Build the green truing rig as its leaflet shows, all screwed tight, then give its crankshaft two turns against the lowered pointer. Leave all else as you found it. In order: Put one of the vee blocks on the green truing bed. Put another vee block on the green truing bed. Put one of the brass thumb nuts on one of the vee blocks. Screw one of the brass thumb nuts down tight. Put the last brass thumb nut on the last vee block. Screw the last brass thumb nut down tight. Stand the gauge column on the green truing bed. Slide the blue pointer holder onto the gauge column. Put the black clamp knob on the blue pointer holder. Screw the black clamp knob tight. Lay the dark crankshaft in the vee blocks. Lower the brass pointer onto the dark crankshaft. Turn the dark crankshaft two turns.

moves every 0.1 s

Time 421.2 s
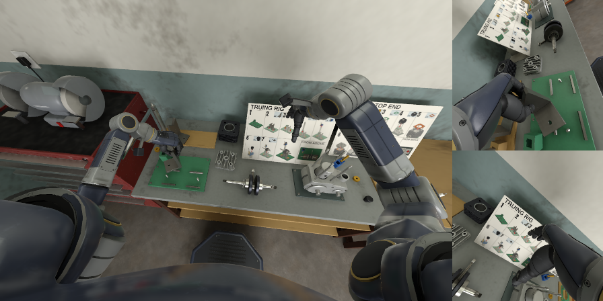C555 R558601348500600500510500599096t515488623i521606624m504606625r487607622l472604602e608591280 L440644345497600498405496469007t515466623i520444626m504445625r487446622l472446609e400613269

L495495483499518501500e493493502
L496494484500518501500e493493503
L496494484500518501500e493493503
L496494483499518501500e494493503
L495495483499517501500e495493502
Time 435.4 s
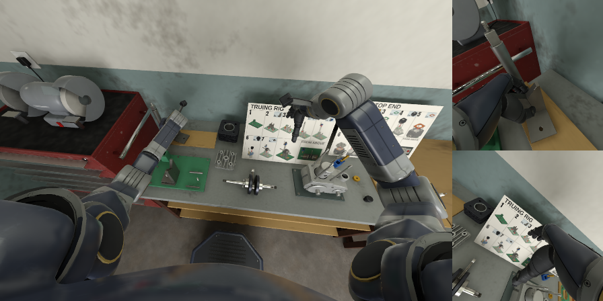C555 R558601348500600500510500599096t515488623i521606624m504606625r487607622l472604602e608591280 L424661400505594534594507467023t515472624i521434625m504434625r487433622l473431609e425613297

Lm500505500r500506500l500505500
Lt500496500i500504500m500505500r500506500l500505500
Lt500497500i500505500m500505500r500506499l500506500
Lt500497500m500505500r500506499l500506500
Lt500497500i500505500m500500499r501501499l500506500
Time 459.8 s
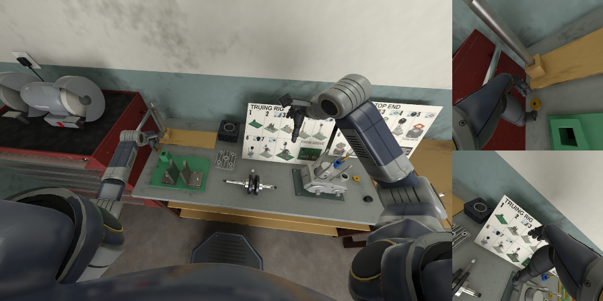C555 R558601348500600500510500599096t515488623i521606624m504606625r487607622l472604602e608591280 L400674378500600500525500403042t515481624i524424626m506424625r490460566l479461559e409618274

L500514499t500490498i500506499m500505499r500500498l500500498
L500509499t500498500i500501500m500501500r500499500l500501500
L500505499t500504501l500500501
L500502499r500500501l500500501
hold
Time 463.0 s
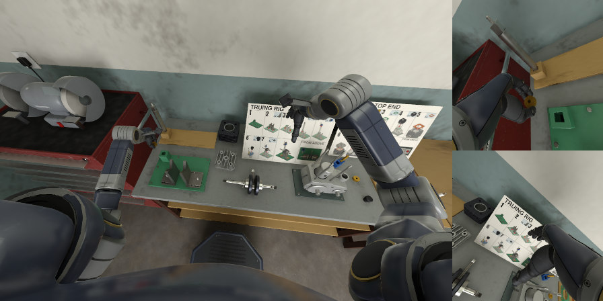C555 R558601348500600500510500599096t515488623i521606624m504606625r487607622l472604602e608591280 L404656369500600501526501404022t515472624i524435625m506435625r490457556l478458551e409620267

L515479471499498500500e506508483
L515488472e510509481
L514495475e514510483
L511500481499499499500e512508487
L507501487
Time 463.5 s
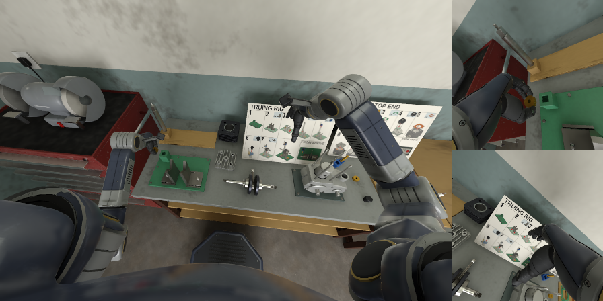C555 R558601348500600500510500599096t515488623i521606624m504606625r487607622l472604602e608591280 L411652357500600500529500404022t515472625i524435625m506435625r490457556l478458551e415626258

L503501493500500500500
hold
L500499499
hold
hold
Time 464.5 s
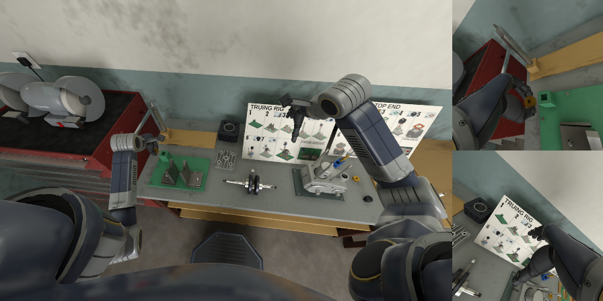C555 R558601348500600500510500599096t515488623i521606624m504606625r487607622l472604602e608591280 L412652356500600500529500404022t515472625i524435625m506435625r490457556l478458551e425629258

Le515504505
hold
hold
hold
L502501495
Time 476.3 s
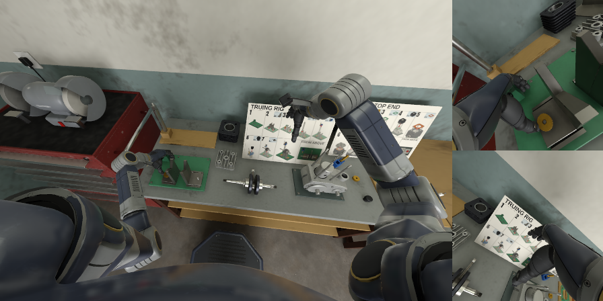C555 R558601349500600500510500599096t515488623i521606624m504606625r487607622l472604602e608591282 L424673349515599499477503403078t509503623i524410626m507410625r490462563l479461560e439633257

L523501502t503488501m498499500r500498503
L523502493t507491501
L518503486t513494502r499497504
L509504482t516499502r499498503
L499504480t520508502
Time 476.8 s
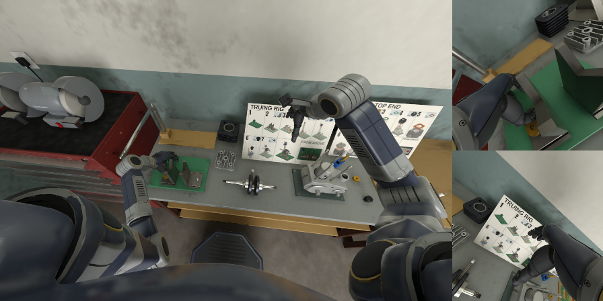C555 R558601348500600499510501599096t515488623i521606624m504606625r487607622l472604602e607591280 L429673344515599499476503403054t513478623i524410626m506409625r490459567l479461560e444633251

L490502484t514516501m501500500
L485502490t507522501r500501499
L483502498t499523500
L483502505t496520499
L487501511t492512499
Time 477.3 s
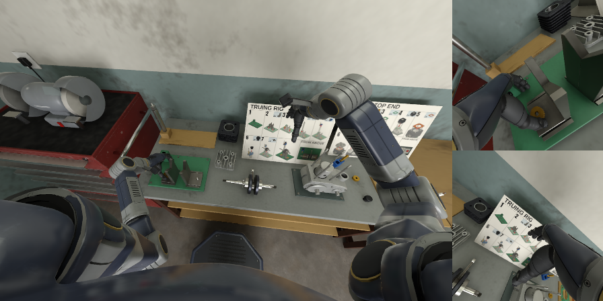C555 R558601348500600500510500599096t515488623i521606624m504606625r487607622l472604602e608591281 L422673343516599498477502403082t528506623i524410626m507409625r490460566l479461560e443633253

L495500515t492503499
L502499516t491496500m499500500
L508499516t491490501
L515498511t489483502m498500500
L522498505t495479502r500499501
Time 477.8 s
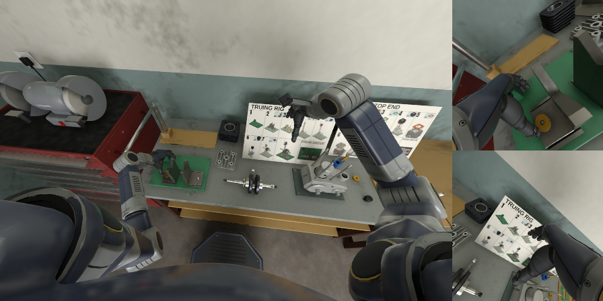C555 R558601349500600500510500599096t515488623i521606624m504606625r487607622l472604602e609591282 L425673349515599499477502403083t505507622i524410626m506410625r490462563l479461560e440633257

L523499496t502479502
L519500487t511486502r500497504
L509501483t514493502m501500500
L501501482t522496503r500499501
L496501481t526501504
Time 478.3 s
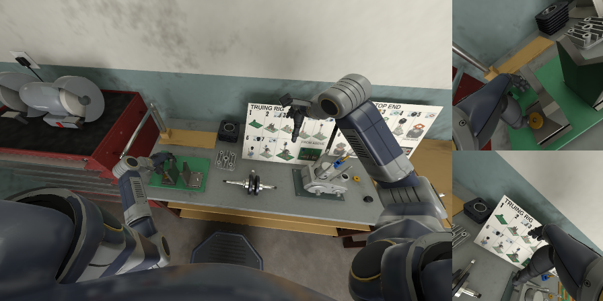C555 R558601348500600500510500599096t515488623i521606624m504606625r487607622l472604602e608591280 L426673342514599500475503403057t498481621i524410626m506410625r490459567l479461560e445634251

L494502481t527508504
L498502485t527517503
L504502489t524521502
Lt522510499
Lt499504500
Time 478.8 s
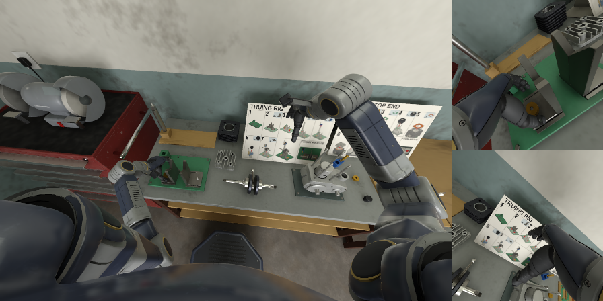C555 R558601348500600500510500599096t515488623i521606624m504606625r487607622l472604602e608591281 L424673339516599499476503403074t530498624i524410626m507410625r490459567l479461560e447634251

Lt489500500
Lt486498501
L499500499
L499500499
Lt499499500
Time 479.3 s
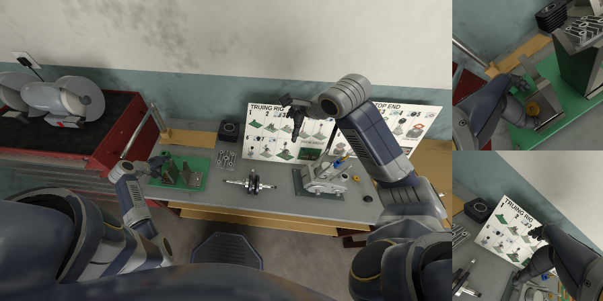C555 R558601348500600500510500599096t515488623i521606624m504606625r487607622l472604602e608591281 L424674339516599499476502403073t516497625i524410626m507410625r490459567l479461560e447634250

hold
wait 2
L501499505
L501499509
L496499509
L492499509
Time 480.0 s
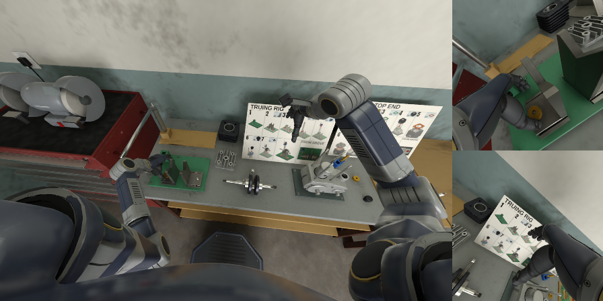C555 R558601348500600500510500599096t515488623i521606624m504606625r487607622l472604602e608591281 L424674342516599498476502403077t516502624i524410626m507410625r490459567l479461560e444634252

L492499512t498494500e483498507
L496500515t498492500
L502500516t501490501m499500500
L509499515t503491501
L516499509t505494501m497500500r499499501
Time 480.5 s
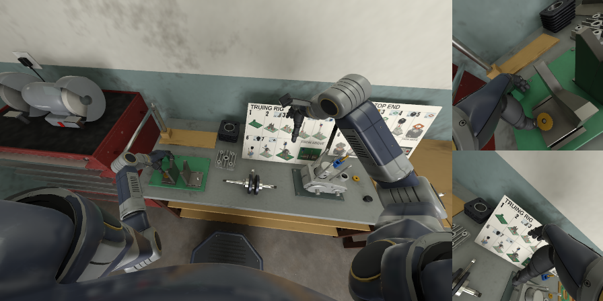C555 R558601349500600500510500599096t515488623i521606624m504606625r487607622l472604602e608591281 L423674349515599499476502403071t511496624i524410626m508410625r491462563l479461560e438633256

L522500503r499498504
L522501494t508499501
L519501486t513500501r499497505
L511502483t518503502m501500500r499497504
L503502481t524508502r499498503
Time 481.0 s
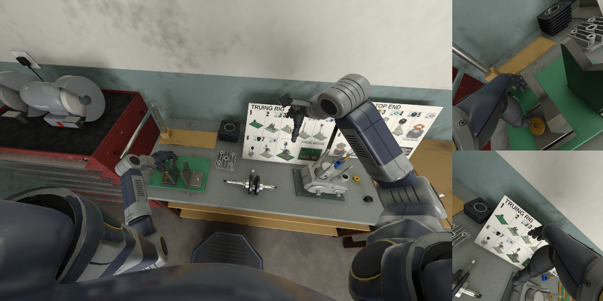C555 R558602348500600499510501599096t515488623i521606624m504606625r487607622l472604602e608591280 L427673345514599500476504403059t499484622i524410626m506410625r490460567l479461560e444633251

L497502478t526513502r500499501
L494502478t527520501r500500499
L497503482t527530501
L503503486t525538500r500501499
Lt526531497
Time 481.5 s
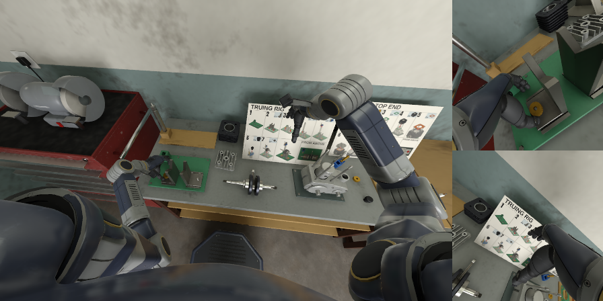C555 R558601348500600500510500599096t515488623i521606624m504606625r487607622l472604602e609591280 L424674339516599498475503403075t524499624i524410626m506410625r490459567l479461560e447634250

L502500498t501506499
Lt487492502i500503500m500504500
L499501499500495501500t485482503i500511500m500512500
L498500495500491502500t490483501i500511500m500512500
L499499494499489503500t496487500i500511500m500512500
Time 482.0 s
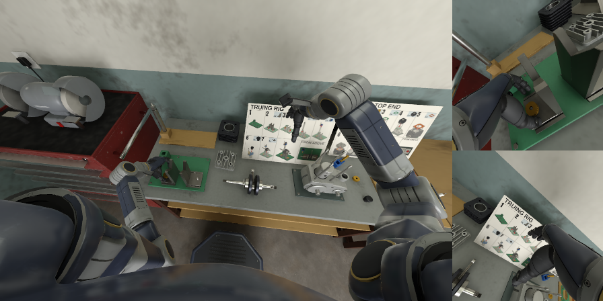C555 R558601348500600500510500599096t515488623i521606624m504606625r487607622l472604602e608591280 L424674338514599499483502402060t517494625i524419626m506420625r490460567l479461560e450634248

L500498495499489503500t498489500i500505500m500505500
L500499496500490503500t499489500i500506500m500505500
L500500497500490503500t500498500i500503500r500500499
L500500497499489503500t501488498i499508499m500508498r500500497l500500498
L500500497499489503500t502475494i498513497m499513496l501500497
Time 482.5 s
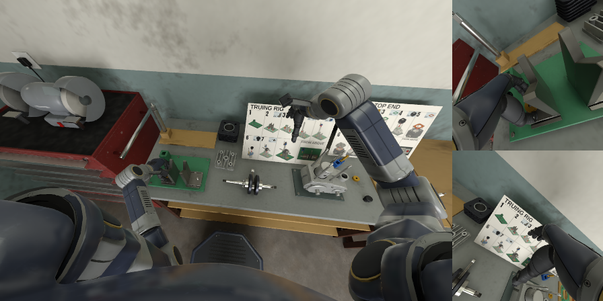C555 R558601348500600500510500599096t515488623i521606624m504606625r487607622l472604602e608591281 L424674336509600500503500400039t515483624i524428625m506429625r490460566l478461559e456633245

L500499497500490503500t503469491i498515495m499514494r500500497
L500498498500490503500t502478494i499507497m500507497r500500497l501499497
L499498499500489504500t500503501i502490502m501490503r500500502l500500502
L499498499500489504500t500505502i502489503m501489504r500500502l500500503
L499498498500490503500i502489503m500489504
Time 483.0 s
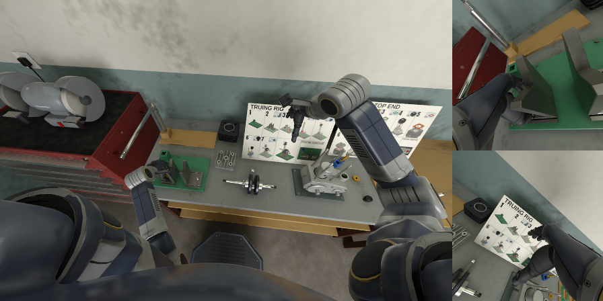C555 R558601348500600500510500599096t515488623i521606624m504606625r487607622l472604602e608591281 L423674335502600501524500403033t515477624i524429625m507430625r490460565l479461558e462632241

L500499497500490502500i500498501m500497501r500500502
L500500498500494502500t501500500m500502500
Li499503499m500503499r500500501
L499500499500500500500t500499499
Lt500494500i500505500m500505500
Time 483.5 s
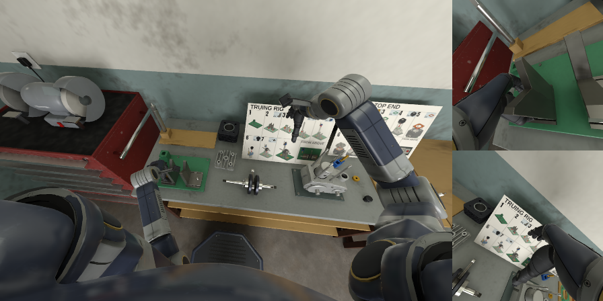C555 R558601348500600500510500599096t515488623i521606624m504606625r487607622l472604602e608591281 L423674334500600500533500405036t515479625i523428625m506428625r490460566l479461559e463631240

Lt500488500i500511500m500512500
L500499499t500492500i500508500m500508500
Lt501491498i499503499m500504498r500500499l500500499
Lt502477492i498508497m499507495r500500497l500500498
Lt504465484i498515494m499514492l501500497
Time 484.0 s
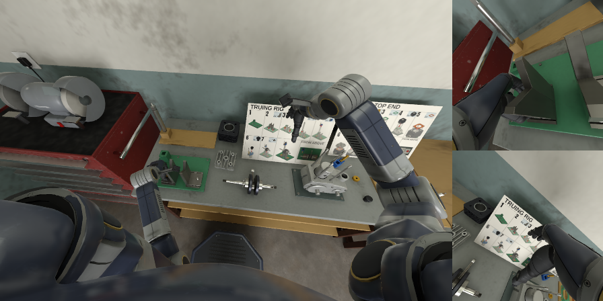C555 R558601348500600500510500599096t515488623i521606624m504606625r487607622l472604602e608591280 L423674334500600500533500405023t515472624i523434625m506435625r490460565l479461558e463631239

L499499500500501500500t503468486r500500497
L499499500500508500500t504466484i498517493m500515493r500500497l501499497
L499499500500515500500t504467485r500500497
L499498500501519500500i497517494r500500497l500500498
L500498500501522500500t503470487i498515495m499513494r500500497l500500498
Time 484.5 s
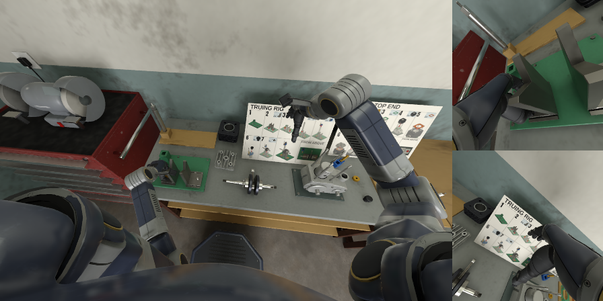C555 R558601348500600500510500599096t515488623i521606624m504606625r487607622l472604602e608591280 L423674334500600500514500401021t516471624i524434624m507436624r490460560l479460554e461632241

L500498500500521500500t502471488i498514495m499512495l500500498
L500498500500518500500t503470487i498515495r500499498l500499498
L500498500501511500500t503467485i497517494m499514494r500499498l500499498
hold
Lr499499499l500499499
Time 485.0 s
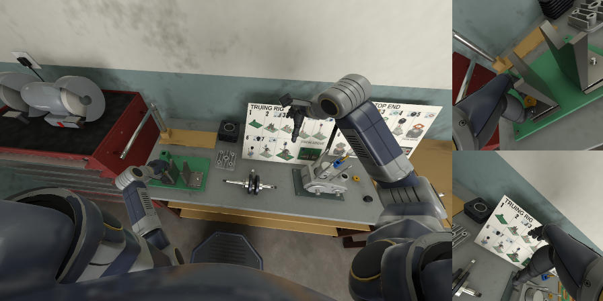C555 R558601348500600500510500599096t515488623i521606624m504606625r487607622l472604602e608591281 L423674334500600501487501401021t516471624i523434625m505436624r490459557l478459551e457633244

hold
L499498500500501500500
L499498500500509500500r500498499
L500498500500518500500
L500498500500522500500
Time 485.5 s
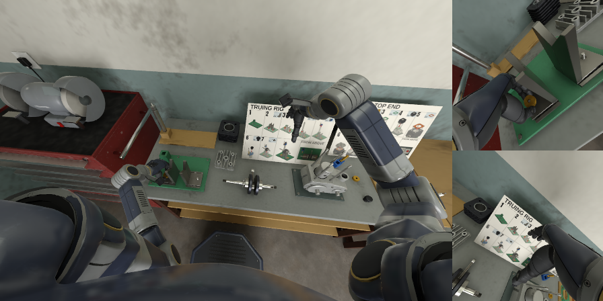C555 R558601348500600500510500599096t515488623i521606624m504606625r487607622l472604602e608591280 L423674334500600500469500405021t516471624i523434625m505436624r490457556l478458551e454633246

L500498500500522499500
L500498500500521499500
L500498499500518500500
L500498499500510500500
L500498499500503500500
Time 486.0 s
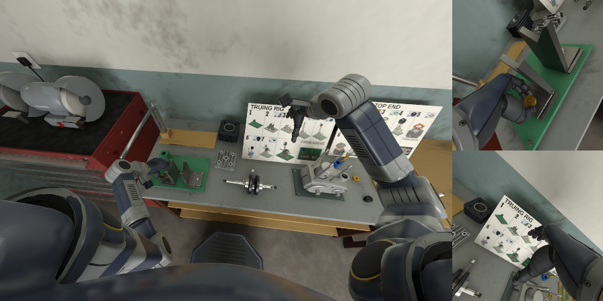C555 R558601348500600500510500599096t515488623i521606624m504606625r487607622l472604602e608591280 L423674334500600500443500418021t516471623i523434625m505436624r490457556l478458551e446634251

hold
hold
Lt500474490i498514496m501511496
Lt500478492i499512496m501509496
L501497499
L502497499
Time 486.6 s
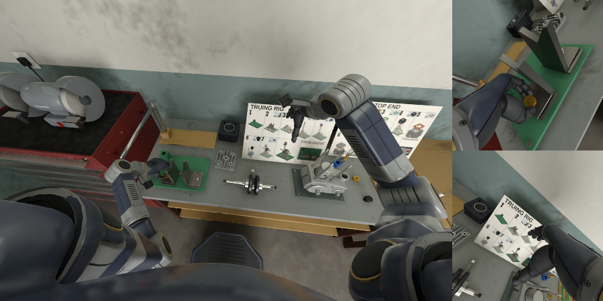C555 R558601348500600500510500599096t515488623i521606624m504606625r487607622l472604602e608591280 L423674334500600500443500418021t514471624i524434625m507435625r490457556l478458551e446634251

Lt501477491
Lt503473489i497514496m499512495
Lt504469487i497515495m499514494
Lt504470488
L501497499500499500500t502486496i499507498m500506498
L500497499500498500500t500501500i501500500m501500500
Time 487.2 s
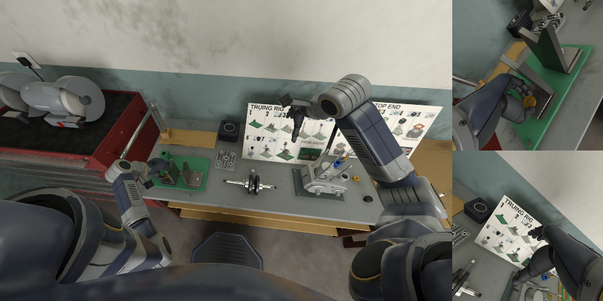C555 R558601348500600500510500599096t515488623i521606624m504606625r487607622l472604602e608591280 L424674334500600500444500417022t513471624i524435625m506435625r490457556l478458551e446634251

L500497499500497500500t500502500i501498500m500498500
L500497498500496500500t500502500i500497500m500497500
L500499498500492500500t500502500i500497500m500497500
L500500499500485500500
L500500499500476500500t501503500i499500500r500501502l500501501
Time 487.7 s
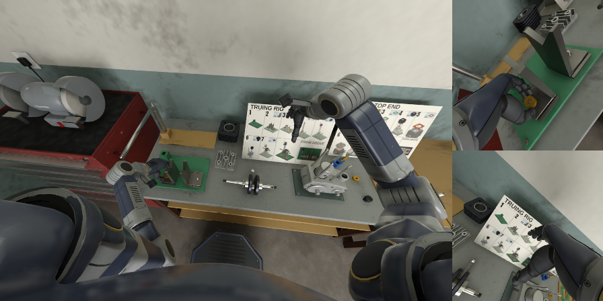C555 R558601348500600500510500599096t515488623i521606624m504606625r487607622l472604602e608591280 L423673334500600500456500410029t513475624i524431625m506431625r490457556l478458551e450634249

L500500499500467500500i499500500m500499500r500503503l501503503
L501500499500462501500t502501500r500502506l500501504e529496483
L501500499500462501500r500501509l501501507
L500499499500467500500t501497500m500502500r500500506
L500499500500476500500t501500500m500501500r500500504
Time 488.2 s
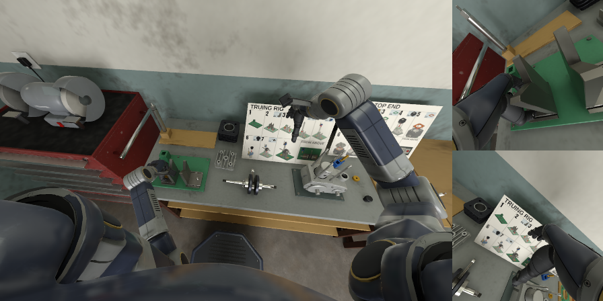C555 R558601348500600500510500599096t515488623i521606624m504606625r487607622l472604602e607591281 L423673334500600500520500402030t515476624i523431625m507430625r490460565l479461558e462632241

L499499500501486500500t501498500i500501500m500502500r500500501
L500500499501494500500t500501500i500500501m500499500l500500501
Lm500499500
Lt500500501i500501500m500501500
L499500499t500491501i500506500m500505500
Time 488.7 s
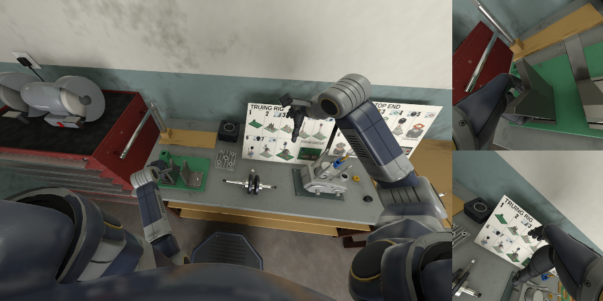C555 R558601348500600500510500599096t515488623i521606624m504606625r487607622l472604602e608591281 L424673334500600501533501406030t515476624i523431626m507431625r490460566l479461560e464631239

hold
Lt500494500i500506500m499500500
Lt501489496i499505498m500505498r500500499l500500499
Lt502476491i498512496m499512495r500500497l500500497
Lt503471488i498515494m500514494l501500497
